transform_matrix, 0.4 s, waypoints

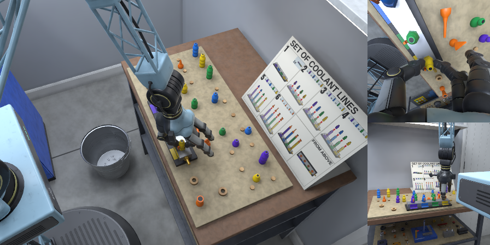R 567 -19 78, 11 -8 -99, 75 -65 14, 15, tips 0 -19 175, 30 95 176, 0 18 177, -30 98 175. Base. Camera 297 -450 957, 30 47 -83, 84 -54 0
matrix: 0.653 0.749 0.113 0.567 0.757 -0.648 -0.083 -0.019 0.011 0.140 -0.990 0.078; gripper: 0.015; thumb: 0.000 -0.019 0.175; index: 0.030 0.095 0.176; middle: 0.000 0.018 0.177; ring: -0.030 0.098 0.175
base: 0.000 0.000 0.000

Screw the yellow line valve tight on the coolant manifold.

matrix: 0.950 0.309 0.051 0.567 0.313 -0.942 -0.123 -0.018 0.010 0.133 -0.991 0.079; gripper: 0.001; thumb: 0.000 0.006 0.162; middle: 0.000 -0.022 0.155; ring: -0.030 0.099 0.175
base: 0.000 0.000 0.001
